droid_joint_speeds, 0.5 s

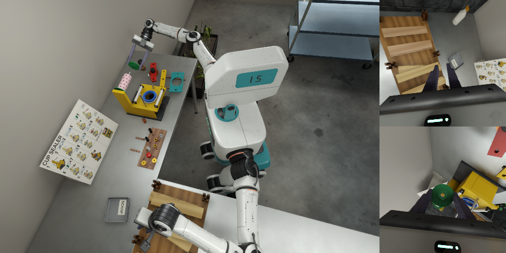R joints 98 80 -97 44 -32 84 -119, 509 -575 221, 59 62 -52, -80 36 -49, 68. L joints 130 74 -99 109 -87 90 -85, 484 379 307, 51 0 -86, 75 -50 44, 25. Torso joints 255. Base. Camera 231 449 1209, 1 -46 -89, -98 16 -9

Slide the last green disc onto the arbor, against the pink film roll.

[-0.04, 0.00, 0.02, 0.00, 0.10, -0.01, -0.01, 0.54, 0.00, 0.00, 0.00, 0.00, 0.00, 0.00, 0.00, 0.80, 0.000, 0.000, 0.000, 0.000]
